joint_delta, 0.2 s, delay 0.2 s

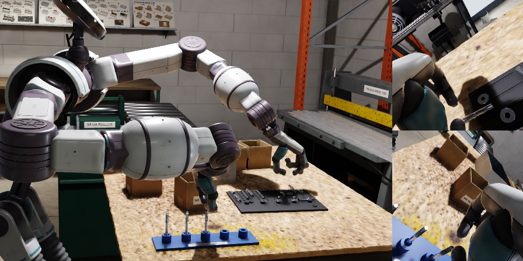R joints 82 82 -65 110 126 -72 -87, 539 -373 104, 14 13 -98, -24 97 9, 6, tips 24 40 133, 27 77 136, 9 54 93. L joints 126 29 -124 91 63 -55 88, 851 108 57, 0 -1 -100, -98 -18 0, 12, tips 24 -34 133, 26 -78 134, 8 -54 92. Torso joints 499. Base. Camera 482 -1726 615, 1 98 -21, 100 0 4

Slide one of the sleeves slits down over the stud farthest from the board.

R500500500500500500500501t500500500i500500500m500500499 L498498500498500500500497t500497500i500503500m501500501 B500500500
